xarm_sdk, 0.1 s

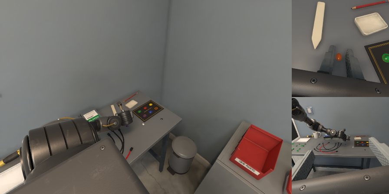R 481 -114 413, -20 98 -7, 97 21 15, 110. L 400 685 33, 31 71 -63, 92 -39 1, 22. Camera 104 67 709, 50 61 -61, 78 -63 0
right.set_servo_cartesian([481.5, -114.2, 412.6, 114.8, -80.4, 167.1])
right.set_gripper_position(850)
left.set_servo_cartesian([399.9, 684.7, 32.8, 179.4, -51.1, 67.3])
left.set_gripper_position(172)

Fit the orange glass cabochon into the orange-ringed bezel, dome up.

right.set_servo_cartesian([481.7, -114.1, 412.6, 114.8, -80.4, 167.1])
left.set_servo_cartesian([400.0, 684.8, 31.6, 179.4, -51.0, 67.2])
left.set_gripper_position(141)
